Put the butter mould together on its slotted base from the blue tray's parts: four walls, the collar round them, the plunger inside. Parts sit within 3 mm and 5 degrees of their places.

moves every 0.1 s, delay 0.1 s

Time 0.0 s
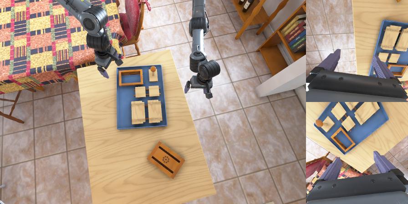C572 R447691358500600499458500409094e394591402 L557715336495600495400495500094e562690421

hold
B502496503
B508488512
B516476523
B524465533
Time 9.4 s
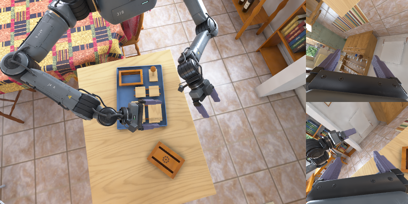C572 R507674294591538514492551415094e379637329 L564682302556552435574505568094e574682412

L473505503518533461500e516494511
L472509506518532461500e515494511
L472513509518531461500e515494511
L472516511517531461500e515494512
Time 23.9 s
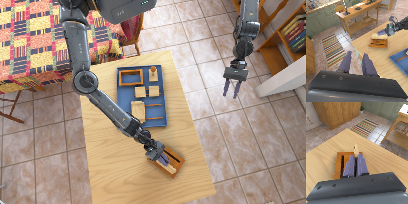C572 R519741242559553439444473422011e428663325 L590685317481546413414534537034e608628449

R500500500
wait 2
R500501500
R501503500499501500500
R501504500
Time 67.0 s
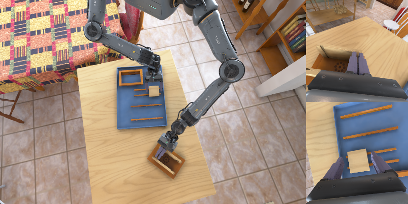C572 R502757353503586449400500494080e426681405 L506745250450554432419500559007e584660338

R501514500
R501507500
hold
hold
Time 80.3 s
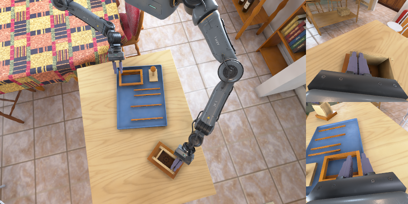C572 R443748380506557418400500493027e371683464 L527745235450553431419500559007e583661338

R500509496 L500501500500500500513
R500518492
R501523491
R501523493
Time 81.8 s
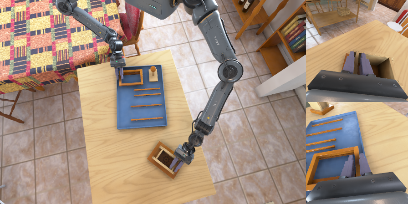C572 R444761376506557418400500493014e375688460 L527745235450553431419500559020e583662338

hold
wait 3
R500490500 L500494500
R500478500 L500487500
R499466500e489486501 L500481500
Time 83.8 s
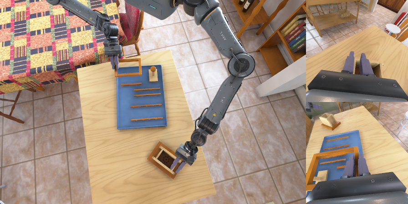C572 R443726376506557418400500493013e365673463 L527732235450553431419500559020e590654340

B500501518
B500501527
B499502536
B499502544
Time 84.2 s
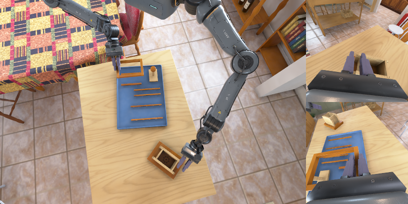C572 R449726373511557419401500486013e366674452 L541731237454553428415500553020e599654347

B499502552
B500502559
B500502565
B499503569
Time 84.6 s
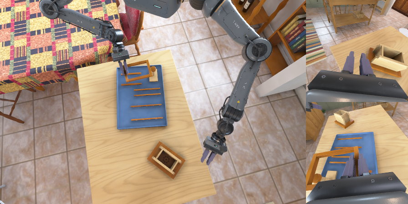C572 R463726365525557422405500470013e368674428 L577732247467553422408500539020e617654367

B499503573
B499503577
B499503579
B499503580
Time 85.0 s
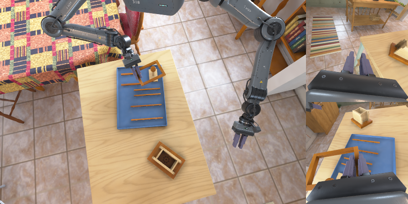C572 R482726360540557428413500452013e376674406 L618731266483553417402500519020e631654388

B499503580
B499503578
B499503576
B499503573
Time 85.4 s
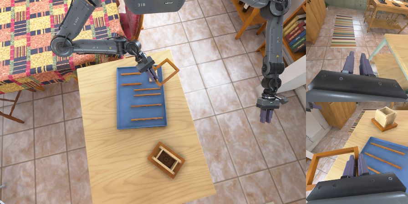C572 R510726359558557442429500430013e397674371 L665731305507553415400500492020e646654430

B499503568
B499503562
B499502556
B499502549
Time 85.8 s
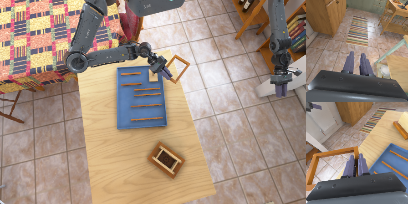C572 R530726363568557455445500417013e416674352 L693732342524553418404500472020e648654459

B500502541
B500501533
B500501524
B500501515
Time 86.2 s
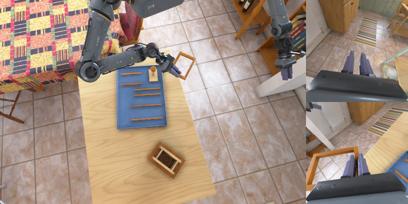C572 R540726367573557462454500411013e425674345 L704731364532552421408500462020e647654473

hold
hold
hold
hold
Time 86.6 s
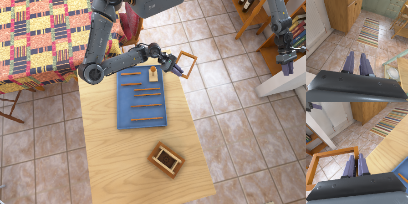C572 R542726368574557464457500410013e428674343 L707732369534553422409500459020e647654476

hold
R493498489500504500500
R485497477500508500500
R477495466501511500500
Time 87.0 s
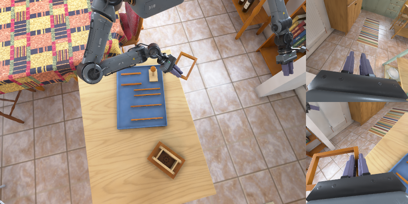C572 R539726363572557460451500413013e425672344 L707732369535553422409500459020e647654476

R472494457501513500500
R469493453500515501500
R468493453500516501500e474477506
R468493453500516500500e475477507
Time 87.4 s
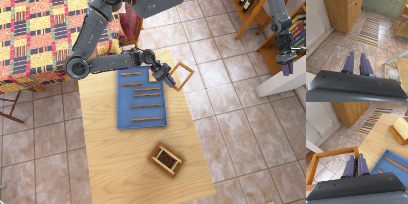C572 R528723346562558448436500423013e415665346 L707732369534553422409500459020e647654476

R468494453501515500500e475478509
R468494454501515501500e478480509
R467493453501516501500e483481508
R468494453501517501500
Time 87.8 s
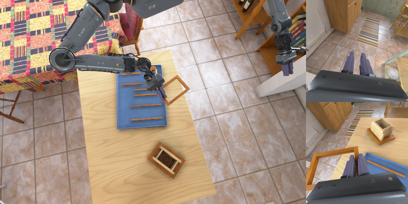C572 R512720322546559434418500443013e403654350 L707732369535553422409500459020e647654476

R469495452500517501500
R473496453500517501500
R477498454501518500500
R482500456501519500500
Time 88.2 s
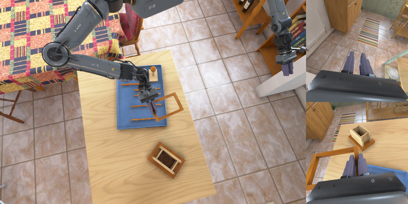C572 R500718301527560424406500467013e402651350 L707732369535553422409500459020e647654476

R486502459501519501500
R491504462501519501500
R495505464501519501500
R499507467500519501500
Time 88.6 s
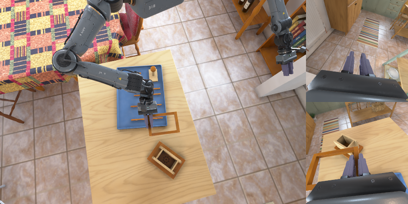C572 R495719285507561421400499491013e411655344 L707732369535553422409500459020e647654476

R503509469500519501500e549521484
R507510471501519501500
R510510472501519500500
R511512474500519500500
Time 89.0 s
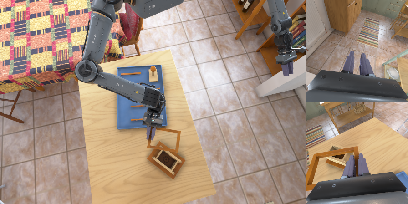C572 R497723270480561424403498524013e437665337 L707732369535553422409500459020e647654476

R511512475500519501500
R512511475501518501500
R512511476500517501500
R510515480500514500500
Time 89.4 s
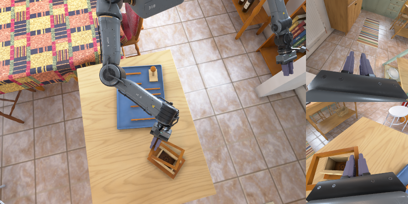C572 R501728258458562433414496550013e462667336 L707732369535552422409500459020e647654476

R508520486500511500500
R505520491
R504518497499501500500
R501511499
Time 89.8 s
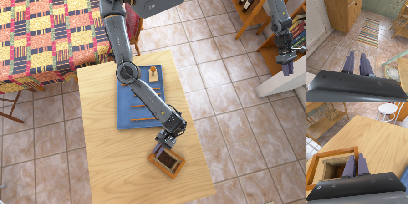C572 R503736254451561438420496559013e474668339 L707732369535553422409500459020e647654476

hold
hold
hold
hold
R501502500
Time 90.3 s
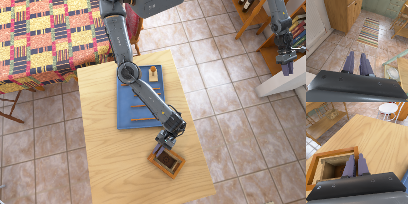C572 R503737254452561438419496559013e474668339 L707732369535553422409500459020e647654476

R500504500500500499500
R500505500
R500504500
R501503501
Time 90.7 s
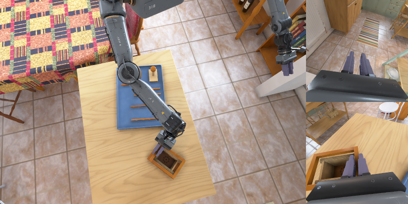C572 R503739254452562438419497559013e474669339 L707732369535553422409500459020e647654476

R501501502499500501500
R501501501497500502500
R501501501496500502500
R500501501
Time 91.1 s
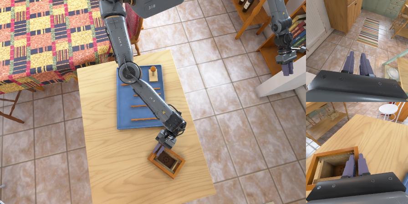C572 R504740255451559436419497559013e475669339 L707732369535553422409500459020e647654476

R498501501
R498503501499500500500
R499505500499500499500
R500505500499500498500
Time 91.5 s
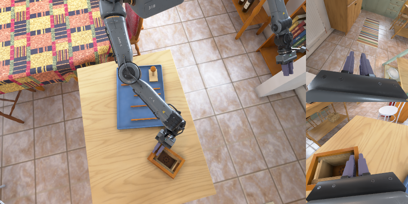C572 R503741255451558435419498559013e474670340 L707732369535553422409500459020e647654476

R499505500498500498500
R500506500
R500506500
R501504500
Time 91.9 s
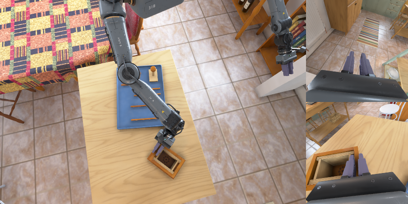C572 R503744255452557434419500559013e474671340 L707732369535553422409500459020e647654476

R500502500
hold
hold
R500501500500500500510
R500501500500500500504
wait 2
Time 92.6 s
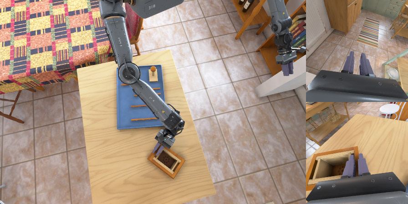C572 R503744255452557434419500559013e474672340 L707732369535553422409500459020e647654476

hold
hold
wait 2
R500497500
R500494500
